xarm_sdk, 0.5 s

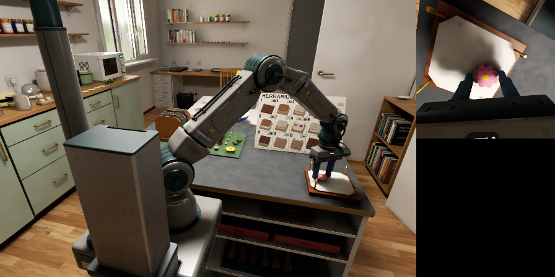R 409 -475 50, -1 -1 -100, -51 86 0, 49. Base. Camera -451 -258 560, 87 25 -42, 27 -96 -1
arm.set_servo_cartesian([409.3, -474.6, 49.7, -179.8, -0.5, -149.6])
arm.set_gripper_position(381)
base.move(0.0, 0.0, 0.0)

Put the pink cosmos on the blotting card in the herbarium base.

arm.set_servo_cartesian([409.4, -474.7, 39.5, -179.7, -0.5, -149.6])
arm.set_gripper_position(366)
